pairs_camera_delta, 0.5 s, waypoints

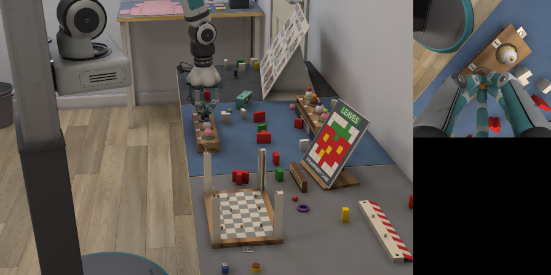R -7 -91 1816, 3 91 42, 100 1 -8, 13, tips 0 -13 147, 14 -5 147, 9 12 147, -8 12 147, -13 -4 147. Base. Camera 756, -3 -91 -42

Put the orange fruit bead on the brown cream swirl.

position x=+0 y=+1 z=+0 rotation rx=+0.2 ry=+0.5 rz=+0.2 grip=+15 thumb thumb_x=+0 thumb_y=-8 thumb_z=+0 index index_x=+8 index_y=-2 index_z=+0 middle middle_x=+4 middle_y=+6 middle_z=+0 ring ring_x=-4 ring_y=+5 ring_z=+0 little little_x=-8 little_y=-2 little_z=+0 | base forward=+0 left=+0 turn_left=+0.0
